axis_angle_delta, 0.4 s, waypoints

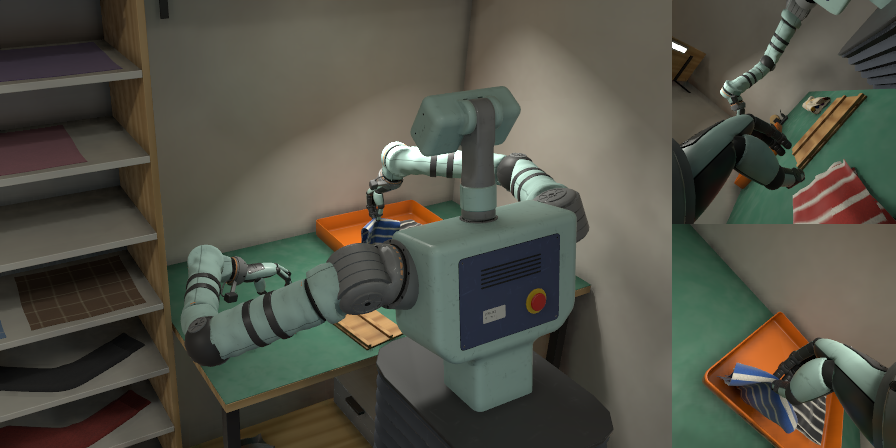R 642 -157 136, -15 0 -99, 99 -2 -15, 0, tips 13 36 102, 18 48 104, 4 48 104. L 478 206 91, 0 -48 -88, 0 88 -48, 30, tips 13 -18 105, 18 -60 106, 4 -60 105. Base. Camera -892 842 1013, 78 -44 -44, -49 -87 2

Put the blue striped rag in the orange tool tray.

right position: 9.1 -0.1 -9.9; rotation: 0.02 -1.00 0.01 12.9; thumb: 0.1 1.2 -0.5; index: -0.1 -1.0 -0.4; middle: 0.0 -0.3 -0.1
left position: 0.0 0.0 0.0; thumb: 0.0 0.0 0.0; index: 0.0 0.0 0.0; middle: 0.0 0.0 0.0
base: 0.0 0.0 0.0
